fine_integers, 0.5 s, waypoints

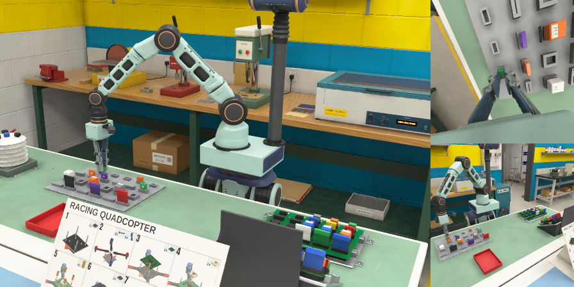R 295 -440 43, 0 1 -100, 100 2 0, 13. Base. Camera 1628 828 744, -83 -47 -32, -50 87 2
29454,-43994,4308,-21994,-22347,-128,1276,0,0,0

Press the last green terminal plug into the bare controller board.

30396,-41825,8052,-21990,-22338,-79,0,-9,-3,0
